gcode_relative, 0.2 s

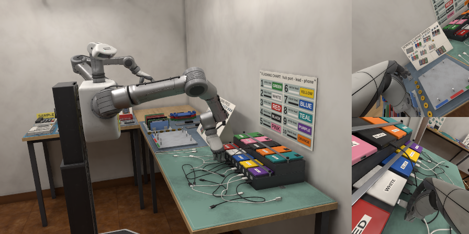R 626 -184 24, 16 22 -96, -6 -97 -23, 0, tips 19 44 123, 20 58 124, 7 49 68, -11 47 61. L 355 449 333, 0 0 -100, -100 0 0, 104, tips 9 10 133, 25 -112 135, 6 -113 135, -11 -113 131. Base. Camera 87 -1536 633, 22 95 -24, 97 -24 -5

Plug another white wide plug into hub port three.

G4 P0
